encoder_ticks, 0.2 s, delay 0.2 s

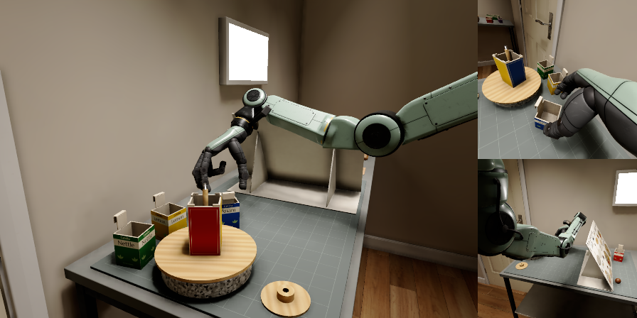R joints -14 52 53 43 -94 -34, 692 331 112, -38 18 -91, 43 90 0, 76, tips 19 8 149, 31 104 150, 8 104 150, -14 48 80. Torso joints 581. Base. Camera 123 780 375, 73 -64 -26, -66 -75 0
1883,2644,2650,2534,980,1664,76,19,8,149,31,104,150,8,104,150,-14,48,80,581,0,0,2048

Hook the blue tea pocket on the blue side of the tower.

1879,2630,2646,2532,996,1652,73,19,11,149,31,101,150,8,100,150,-14,48,79,581,0,0,2048
